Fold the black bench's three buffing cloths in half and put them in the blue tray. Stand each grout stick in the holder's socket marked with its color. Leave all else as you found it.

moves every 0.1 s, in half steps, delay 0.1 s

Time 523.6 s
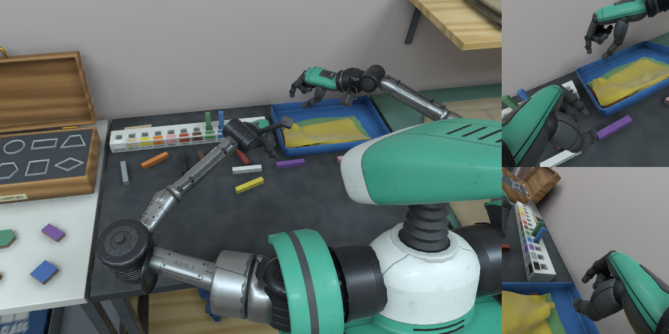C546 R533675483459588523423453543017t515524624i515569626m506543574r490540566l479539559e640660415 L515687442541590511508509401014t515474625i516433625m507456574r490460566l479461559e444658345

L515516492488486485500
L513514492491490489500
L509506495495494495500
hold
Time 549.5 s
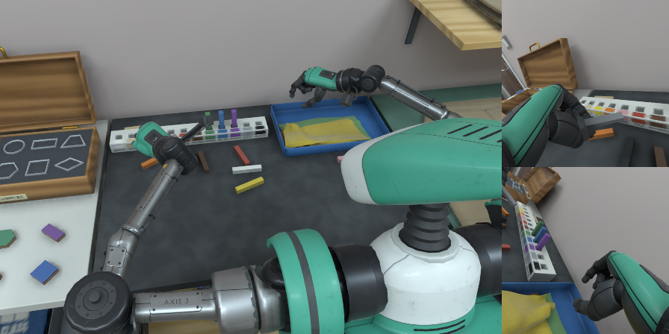C546 R533676483459588523423453543017t515524624i515569626m506543574r490540566l479539559e640660415 L442676437492586551570541442003t516466624i516441626m507456569r491459561l479460555e441652315

L530486516494532517500
L530484516494532517500
L530484516492530517500
L530486516492530515500
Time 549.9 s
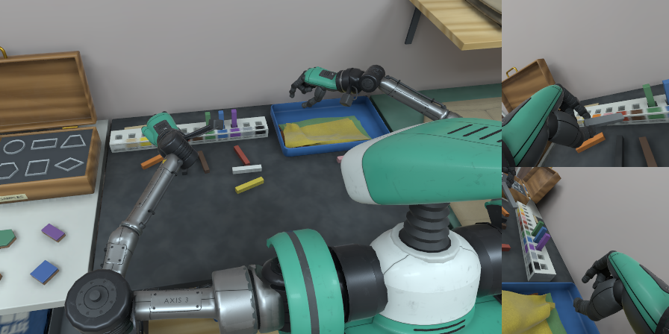C546 R533675483459588523423453543017t515524624i515569626m506543574r490540566l479539559e640660415 L449673441492588547548545425003t515466625i516441626m507456569r491459561l479460555e441653318

L530488514494530515500
L530488514494530515500
L528490514494528515500
L528490514494528515500
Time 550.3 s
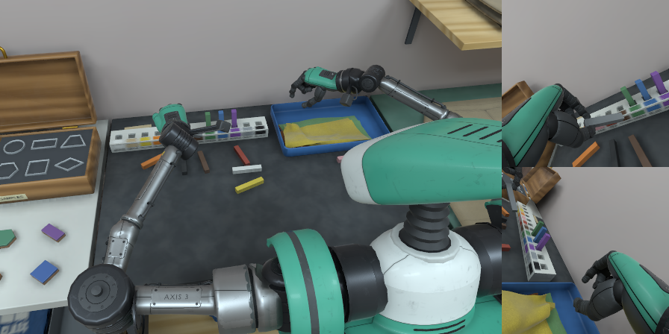C546 R533675483459588523423453543017t515524624i515569626m506543574r490540566l479539559e640660415 L455671444493589545528545415003t515466625i516441626m507456569r491459561l479460555e441654320

L530494514496526519500
L532496514503524520500
L534498514505524520500
L534498514505524520500
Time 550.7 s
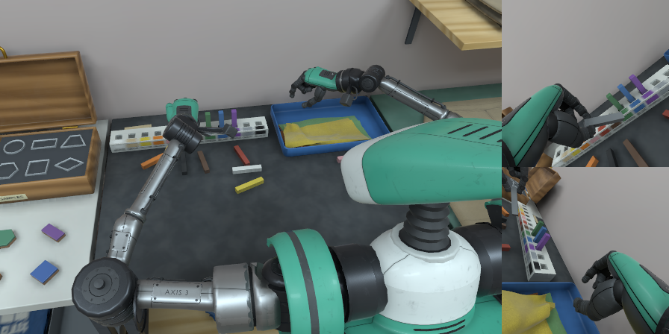C546 R533676483459588523423453543017t515524624i515569626m506543574r490540566l479539559e640660415 L461670447489588545505546411003t515466625i516441626m507456569r491459561l479460555e441655324

L536498513505524520500
L536500513505526520500
L538500513503526520500e500500516
L536498513503524520500
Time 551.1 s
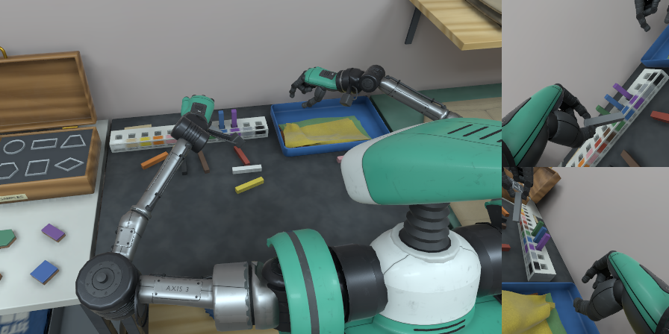C546 R533676483459588523423453543017t515524624i515569626m506543574r490540566l479539559e640660415 L469670451485585550481547414003t515466625i516441626m507456569r491459561l479460555e441657328

L536498515505524520500
L536500515505526522500
L536500513505526522500
L536498513505524520500
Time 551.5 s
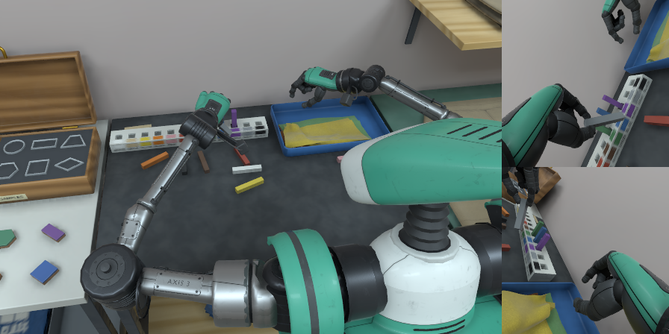C546 R533675483459588523423453543017t515524624i515569626m506543574r490540566l479539559e640660415 L477670455481580557454544423003t515466625i516441626m507456569r491459561l479460555e441658333

L536498513505524520500
L534498514505524520500
L534500516503524520500
L532500516503524520500
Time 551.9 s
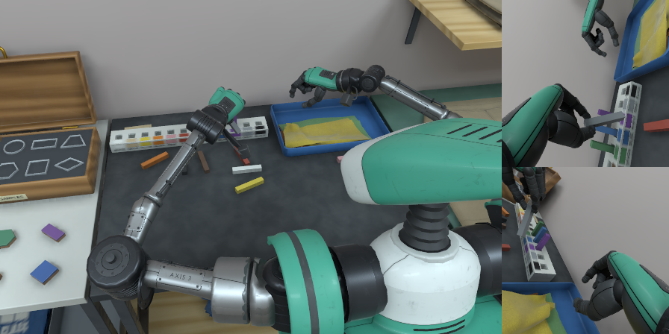C546 R533676483459588523423453543017t515524624i515569626m506543574r490540566l479539559e640660415 L484669458480576562437539432003t515466625i516441626m507456569r491459561l479460555e442659337

L532498514505524520500
L530498512505524520500
L528500512505524520500
L526500515502522518500
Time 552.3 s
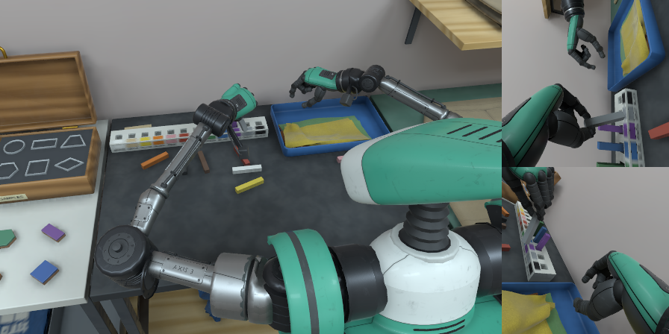C546 R533676483459588523423453543017t515524624i515569626m506543574r490540566l479539559e640660415 L491669461481571567421529446003t515466625i516441626m507456569r491459561l479460555e444660343

L524500515502522518500
L522498513504522518500
L518498514504522518500
L516498514504520518500
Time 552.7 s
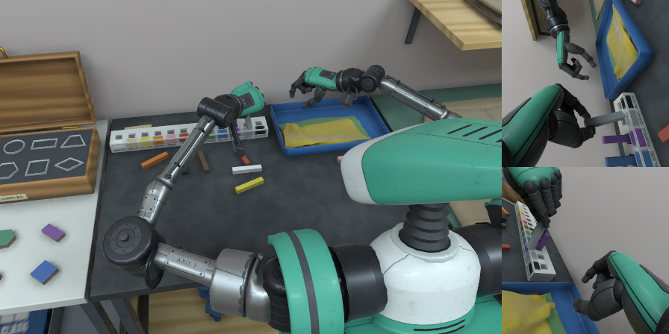C546 R533676483459588523423453543017t515524624i515569626m506543574r490540566l479539559e640660415 L496669465483567572410519461003t515466625i516441626m507456569r491459561l479460555e446661349

L508502517502518516500
L499506520502518514500
L495508523504518514500
L495508523502516514500
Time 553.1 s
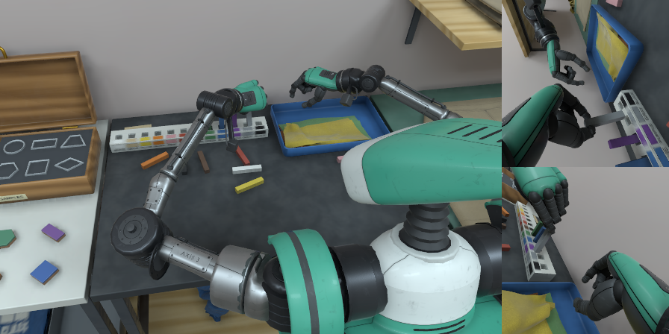C546 R533676483459588523423453543017t515524624i515569626m506543574r490540566l479539559e640660415 L497670469486564576403508475003t515466625i516441626m507456569r491459561l479460555e448661355

L497506521502512512500
L496504517503510510500e508496515
L497502508
L500500502500502502500
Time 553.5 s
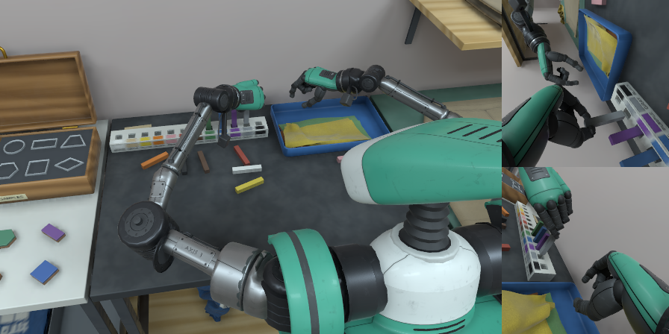C546 R533675483459588523423453543017t515524624i515569626m506543574r490540566l479539559e640660415 L496672474488561578401501484003t515466625i516441626m507456569r491459561l479460555e450662359

hold
hold
L498500500
L498502502500502498500
L500504502
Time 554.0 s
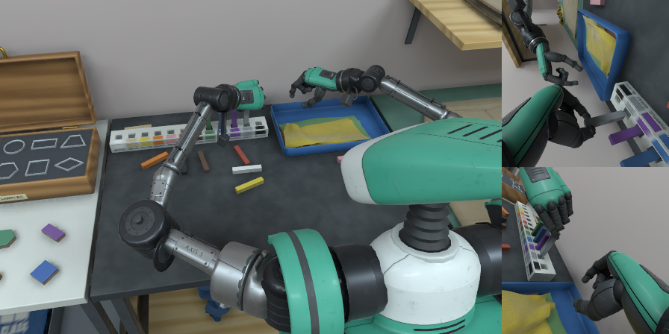C546 R533676483459588523423453543017t515524624i515569626m506543574r490540566l479539559e640660415 L496672474488562578401500485003t515466625i516441626m507456569r491459561l479460555e450662359

L500506502498502498500
L500504502
L500504502
hold
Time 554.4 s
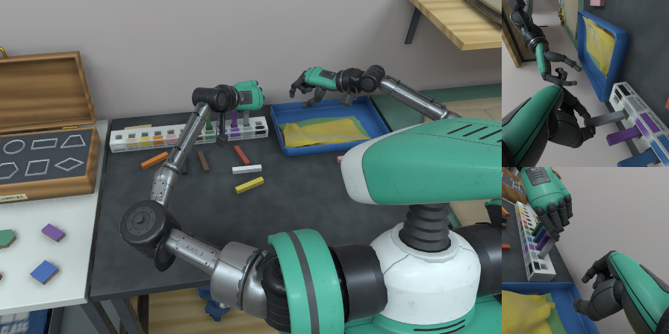C546 R533676483459588523423453543017t515524624i515569626m506543574r490540566l479539559e640660415 L496673475490563577401502486003t515466625i516441626m507456569r491459561l479460555e451662360

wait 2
L500500498
hold
L500504498
L500506500
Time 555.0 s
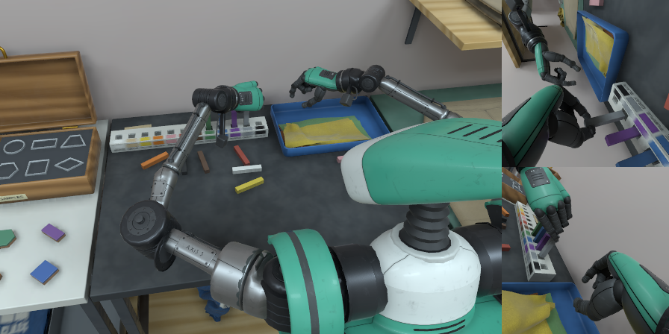C546 R533676483459588523423453543017t515524624i515569626m506543574r490540566l479539559e640660415 L496674475490563577401501486003t515466625i516441626m507456569r491459561l479460555e451662360

L500508500
L502508500
L500508498
L500508498
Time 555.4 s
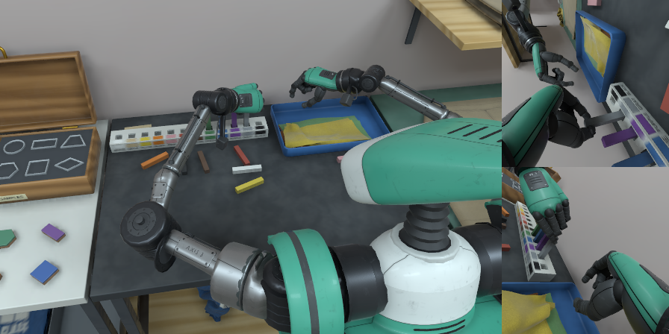C546 R533676483459588523423453543017t515524624i515569626m506543574r490540566l479539559e640660415 L496676475490563577401501486003t515466625i516441626m507456569r491459561l479460555e451663360

L500508500500502498500
L500508500
L500506500500500500500
L500504498
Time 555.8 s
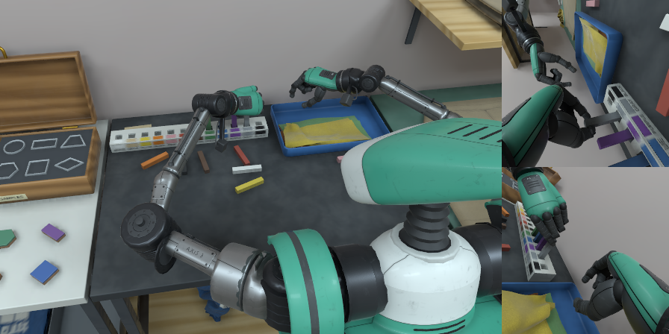C546 R533676483459588523423453543017t515524624i515569626m506543574r490540566l479539559e640660415 L496678475491563577401502487003t515466625i516441626m507456569r491459561l479460555e451664360

L500502498
hold
hold
L502500500t500497499i500503499
Lt501500500i500501500
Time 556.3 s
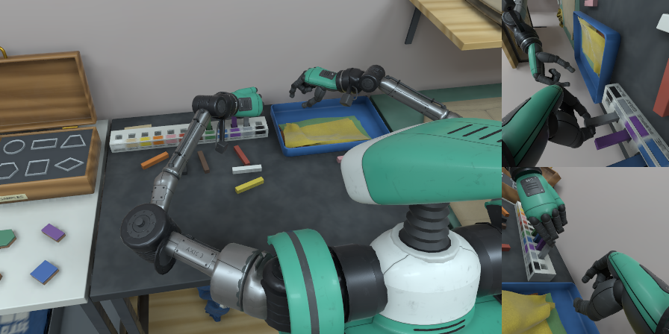C546 R533676483459588523423453543017t515524624i515569626m506543574r490540566l479539559e640660415 L496679475491563577401502487003t515466625i516441626m507456569r491459561l479460555e451664359

Lt500501500i500499500
Lt500502500i500498500
Lt500502500i500497500
Lt500503500i500497500
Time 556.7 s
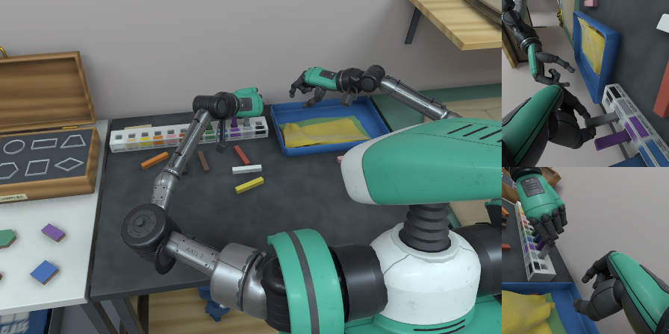C546 R533676483459588523423453543017t515524624i515569626m506543574r490540566l479539559e640660415 L497679475491563577401502487006t516469625i516439626m507456569r491459561l479460555e451664359

Lt500505500i500494500m500500502r500500502l500500502
Li499495500m500501503l500501502
Lt499502500m500501504r500500504l500501503
Lm500500502r500500502l500500502
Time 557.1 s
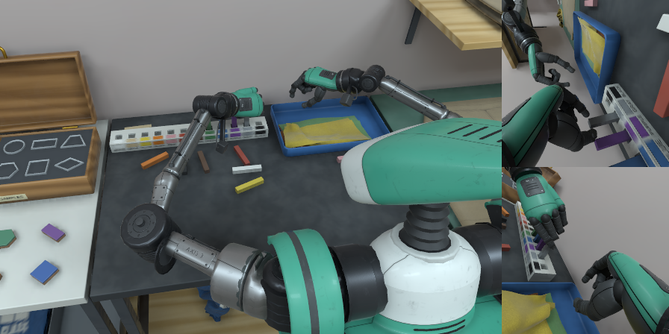C546 R533676483459588523423453543017t515524624i515569626m506543574r490540566l479539559e640660415 L497679475491563577401502487013t515473625i515434626m507457571r491459563l479461557e451664359

Lm500500502r499500502
Ll500500501
Lm499500502r500500501
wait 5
L501494494t500501499
L502490486
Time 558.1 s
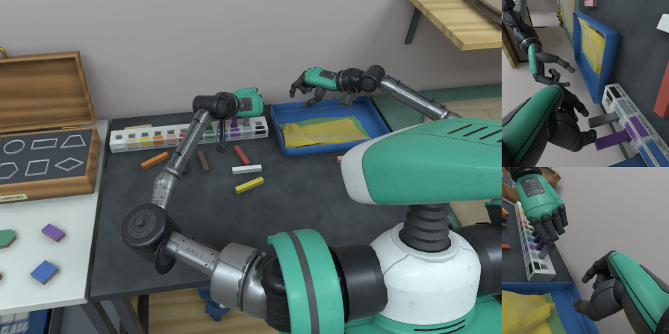C546 R533676483459588523423453543017t515524624i515569626m506543574r490540566l479539559e640660415 L497678474491563577401502487013t515473625i515433626m506457574r490460566l478461559e450664359

L502488482
L501488480
L503488479
L501490480
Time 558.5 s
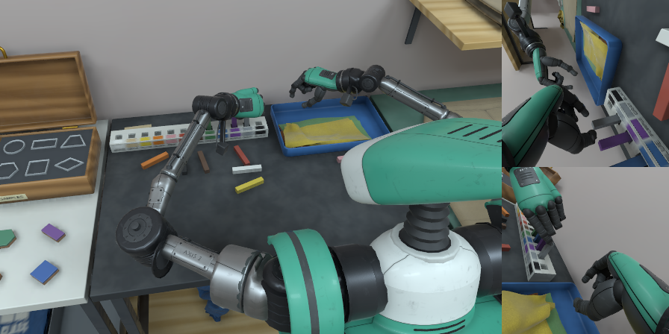C546 R533676483459588523423453543017t515524624i515569626m506543574r490540566l479539559e640660415 L497676470491563577401502486014t515474624i515433626m506457574r490460566l478461559e449663356

L498490482497494494500
L494492487497488490500
L492494487498484488500
L490496487498482486500
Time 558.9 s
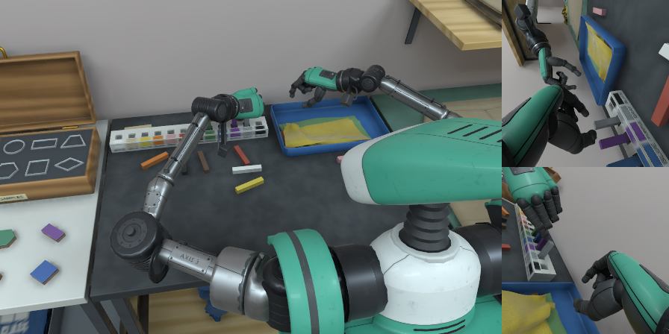C546 R533676483459588523423453543017t515524624i515569626m506543574r490540566l479539559e640660415 L496674467489565576403508479014t515474624i515433626m506457574r490460566l478461559e447663352

L490494487498480484500
L488494487496478482500
L488494487495478480500
L486494488497476480500
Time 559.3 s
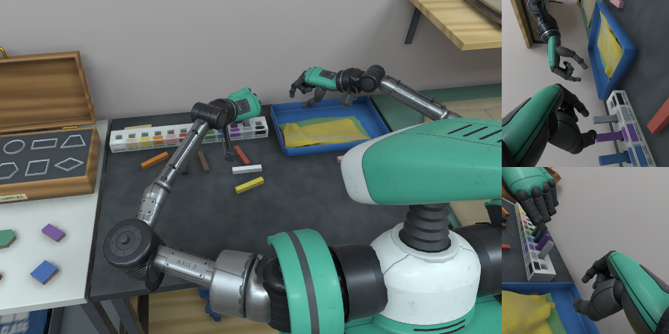C546 R533676483459588523423453543017t515524624i515569626m506543574r490540566l479539559e640660415 L494674464486568572408518465014t515474624i515433626m506457574r490460566l478461559e445662349

L486494488497476480500e491488477
L486496488495474480500
L484494488495472478500
L484494488495472478500
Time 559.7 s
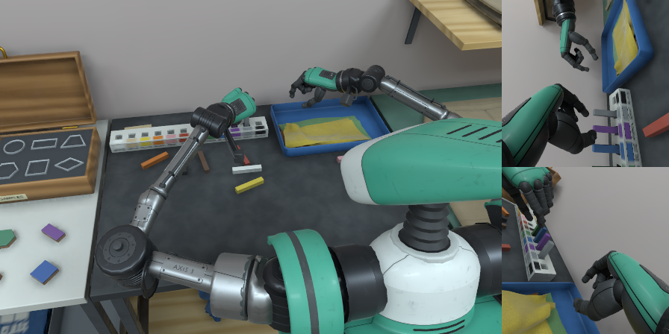C546 R533676483459588523423453543017t515524624i515569626m506543574r490540566l479539559e640660415 L490673461483573566422531445014t515474624i515433626m506457574r490460566l478461559e443660343

L484494488495472478500
L484496488495472476500
L482496488497470476500
L482494488497470476500
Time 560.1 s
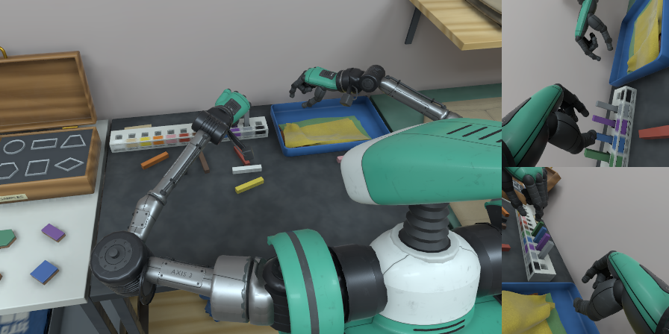C546 R533676483459588523423453543017t515524624i515569626m506543574r490540566l479539559e640660415 L486672458482578560442541429014t515474624i515433626m506457574r490460566l478461559e443660339

L482496488495470476500
L482494488495470476500
L482494488495470476500
L482496488495470476500
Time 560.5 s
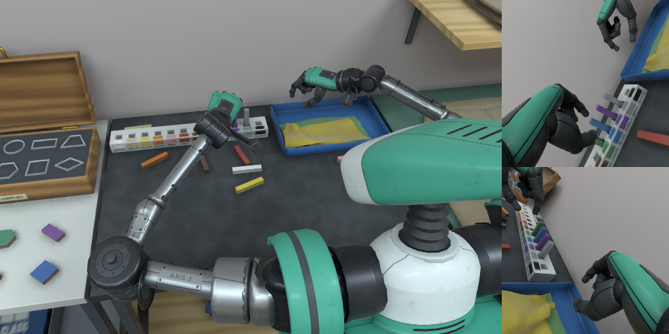C546 R533676483459588523423453543017t515524624i515569626m506543574r490540566l479539559e640660415 L483671456483582554465546419014t515474624i515433626m506457574r490460566l478461559e442660337

L482496488495470476500
L482496488495470476500
L483496490495472476500
L485496490495472478500
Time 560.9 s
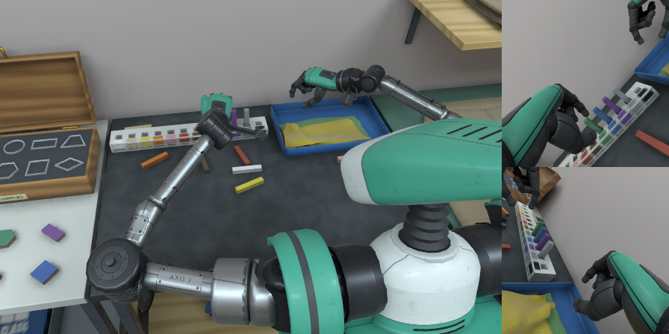C546 R533676483459588523423453543017t515524624i515569626m506543574r490540566l479539559e640660415 L479671453487587548493547412014t515474624i515433626m506457574r490460566l478461559e442660336

L484498488495472480500
L484498488497474480500
L484500488502474482500
L484504486504474483500
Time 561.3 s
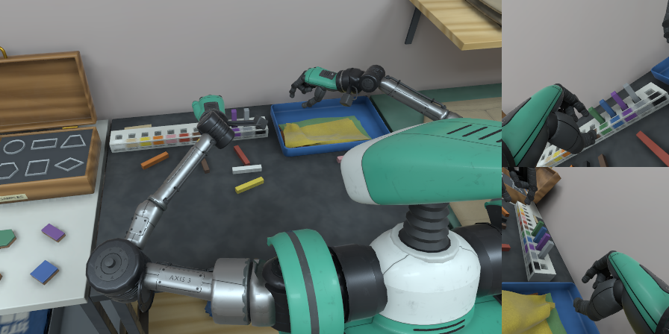C546 R533676483459588523423453543017t515524624i515569626m506543574r490540566l479539559e640660415 L475670451492590544518545412014t515474624i515433626m506457574r490460566l478461559e442660336

L484508486506474483500
L484510486506474483500
L486512486506472483500
L484512486506472485500
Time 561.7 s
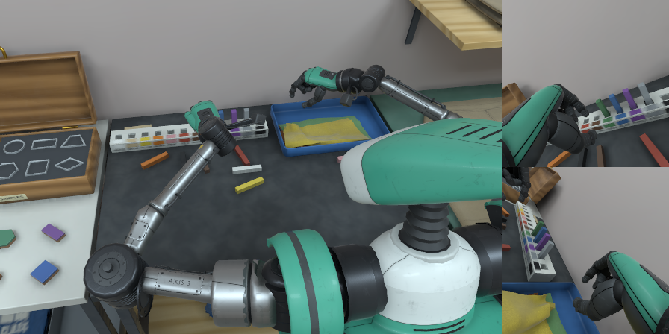C546 R533676483459588523423453543017t515524624i515569626m506543574r490540566l479539559e640660415 L472673447494588547544544422014t515474624i515433626m506457574r490460566l478461559e442660334

L484512486506472485500
L484512486506472483500
L484512486506472483500e500496498
L484514486506472483500
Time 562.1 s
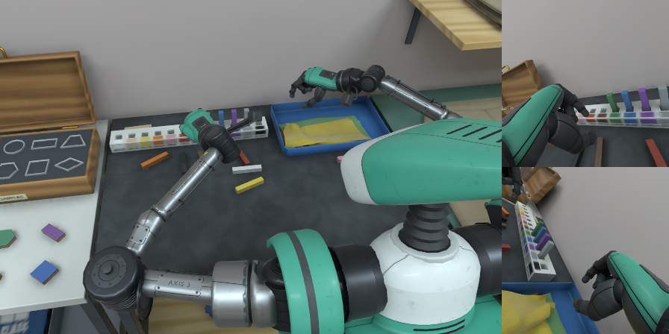C546 R533676483459588523423453543017t515524624i515569626m506543574r490540566l479539559e640660415 L468675445495587550562542434014t515474624i515433626m506457574r490460566l478461559e441661333

L486514486506472483500
L486518486506472483500
L484516486506472483500
L484516486506472483500
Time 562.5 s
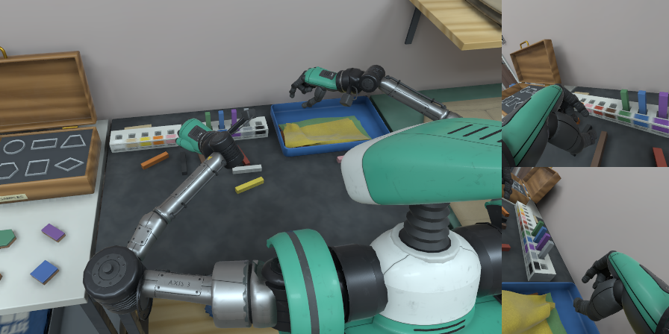C546 R533676483459588523423453543017t515524624i515569626m506543574r490540566l479539559e640660415 L465679441495585553582534453014t515474624i515433626m506457574r490460566l478461559e442661333

L486514486506472483500
L486516486506472483500
L484516486504474485500
L484514488504474485500
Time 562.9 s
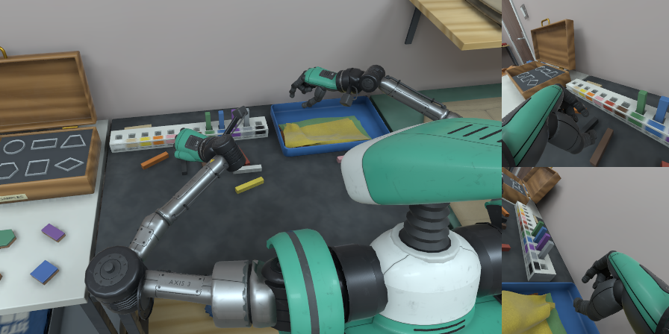C546 R533676483459588523423453543017t515524624i515569626m506543574r490540566l479539559e640660415 L462682439494583556592526471014t515474624i515433626m506457574r490460566l478461559e442662333

L486514488506474485500
L488514487506476485500
L488514487504478485500
L489514489504478487500
